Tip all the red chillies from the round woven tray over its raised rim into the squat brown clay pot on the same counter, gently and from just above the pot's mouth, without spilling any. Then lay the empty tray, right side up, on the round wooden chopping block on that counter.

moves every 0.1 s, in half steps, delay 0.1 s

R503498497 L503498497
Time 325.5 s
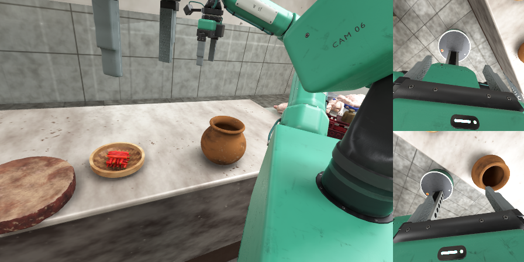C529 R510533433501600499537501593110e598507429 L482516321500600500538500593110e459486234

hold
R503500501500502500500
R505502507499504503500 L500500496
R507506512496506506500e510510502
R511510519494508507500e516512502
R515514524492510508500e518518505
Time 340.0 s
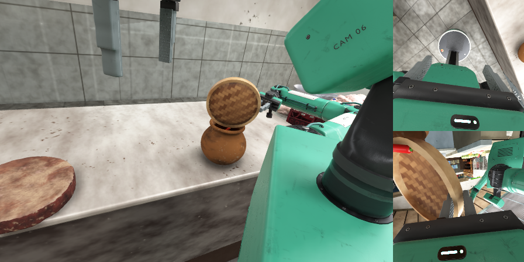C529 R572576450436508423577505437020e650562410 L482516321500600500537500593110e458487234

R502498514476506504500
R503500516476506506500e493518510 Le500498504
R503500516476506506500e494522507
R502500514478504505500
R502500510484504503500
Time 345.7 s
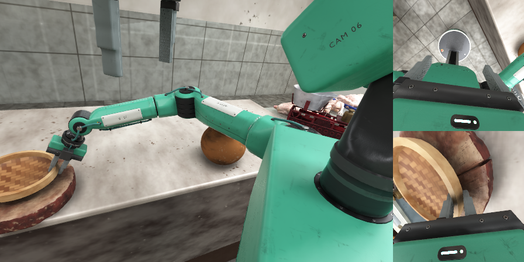C529 R386635391453586480580551533020e500566424 L483516321500600500537500593110e459486235

R502504499
R502506499
R503508497
R503508497
R501508497
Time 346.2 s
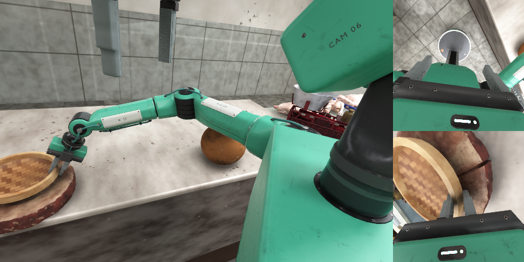C529 R386637391453586480580551533020e500567424 L482516321500600500537500593110e458486235

R502508499
R504496498
hold
hold
hold
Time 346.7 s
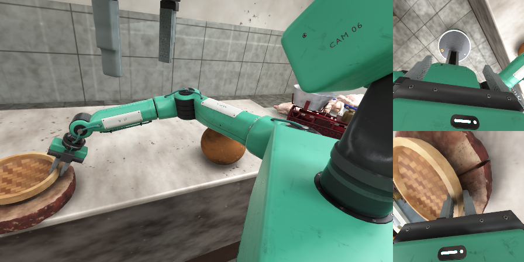C529 R386638391453586480580551533020e500568424 L482516321500600500537500593110e458486235

hold
hold
R501498497500500500513
hold
hold
hold
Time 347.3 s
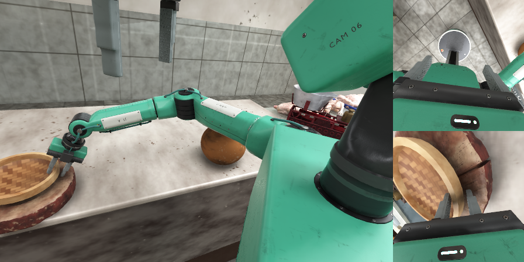C529 R386638391454586480580550533033e500568424 L482516321500600500537500593110e459486235

hold
hold
R506490499
R514474503
R523450507
R533428512
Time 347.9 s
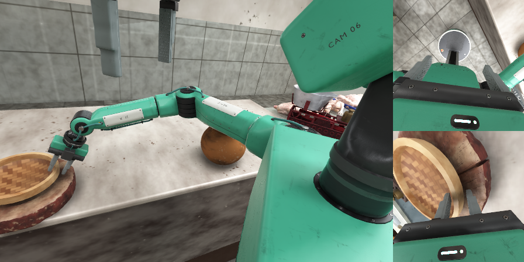C529 R388634391454586480580551533033e501566425 L482516321500600500537500593110e458486235

R537410514
R536402513
R532408508
R524426505500500500500
R514448503e511474504
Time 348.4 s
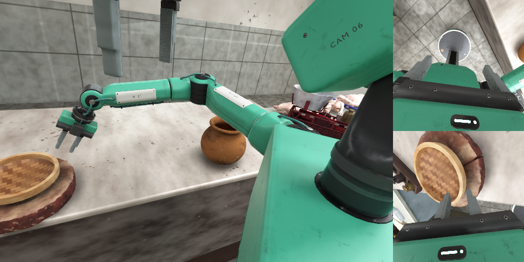C529 R396611395453586480580551533033e511555433 L483516321500600500537500593110e458486235

R506474499
hold
hold
hold
hold
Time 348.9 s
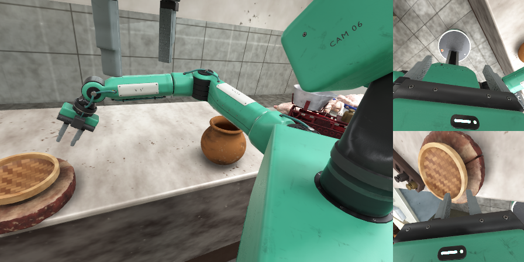C529 R397606396453586480580551533033e513551434 L482516321500600500537500593110e458486235

hold
hold
hold
hold
hold
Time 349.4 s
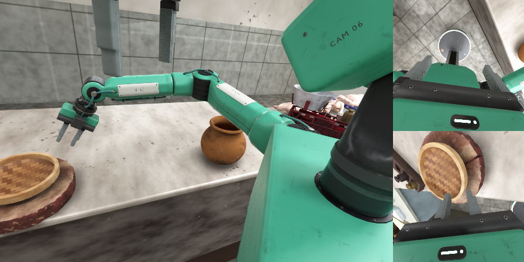C529 R397606396453586480580551533033e513551434 L482516321500600500537500593110e458486235

done
